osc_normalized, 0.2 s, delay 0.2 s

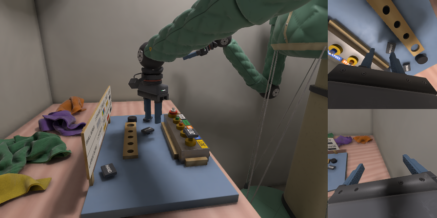R 595 -126 300, 93 -6 -37, 7 -94 34, 110. L 687 347 93, -1 0 -100, 75 -66 -1, 44. Camera 577 941 322, 11 -94 -31, -99 -12 1

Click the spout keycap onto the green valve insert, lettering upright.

[-0.002, 0.000, 0.001, 0.000, 0.000, 0.000, -1.00, 0.006, -0.011, -0.021, -0.001, 0.010, 0.011, 0.20]
